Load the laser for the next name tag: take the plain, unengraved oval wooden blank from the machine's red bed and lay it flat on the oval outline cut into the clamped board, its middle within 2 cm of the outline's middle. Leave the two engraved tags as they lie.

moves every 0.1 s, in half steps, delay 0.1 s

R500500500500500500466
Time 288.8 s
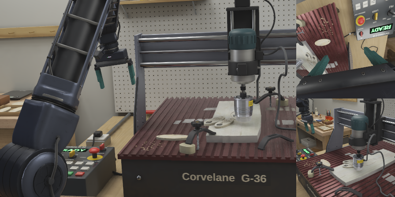C512 R464587693514599509404511524110e469488570

R506502499501514498500
R511508498504536498500
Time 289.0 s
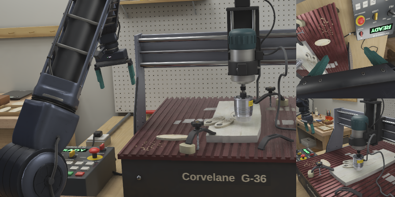C512 R464587693514599509404512525102e468488570

R522514496507568497500
R531522494512594496500
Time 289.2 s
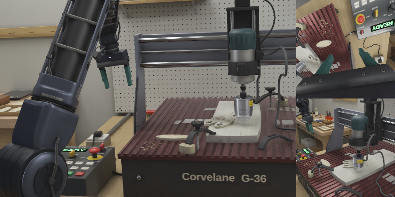C512 R465588693516598508407512535076e468488571

R536526493516614494500
R540528491520626492500
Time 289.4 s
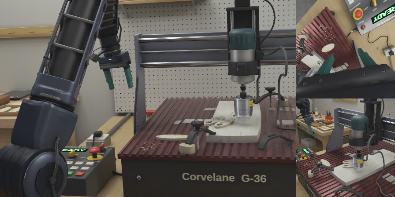C512 R469590692520598506426511567076e464487572

R543530491524632490500
R544530492527634489500
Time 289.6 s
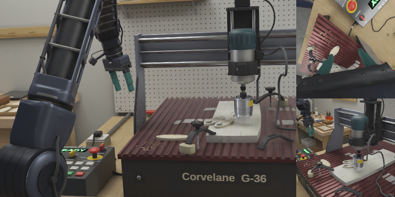C512 R471592692523597505448508585076e462487573

R544532492531632487500
R544532492533632487500
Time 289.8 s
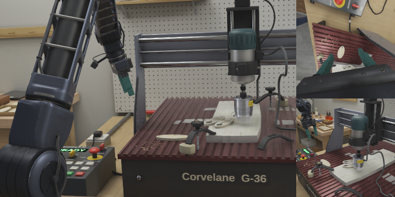C512 R475595691527596502484502599076e458487575

R544532492537630484500e453504526
R546530490541630482500e452506528
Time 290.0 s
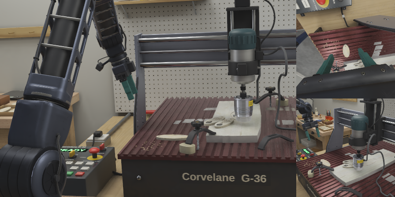C512 R479598690532595500522492597076e455487577

R544530492542628481500e452508530
R546532490545628480500e456510533
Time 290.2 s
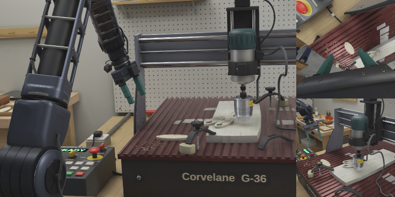C512 R484601689537593498562476575076e449488580

R546534493548626480500
R546534490552624477500
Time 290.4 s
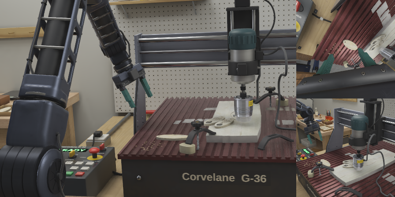C512 R487603689541591496579467552076e447489582

R547534491555622477500
R546534490557622474500
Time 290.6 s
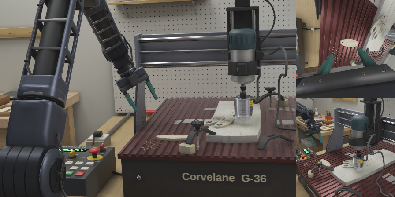C512 R490606688545589495589456516076e444490585

R547536491560620473500
R547538491562618472500
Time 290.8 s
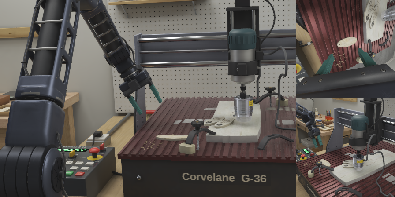C512 R494609687549587492584451477076e441491588

R550540491566616470500e444532546
R550544491569614470500
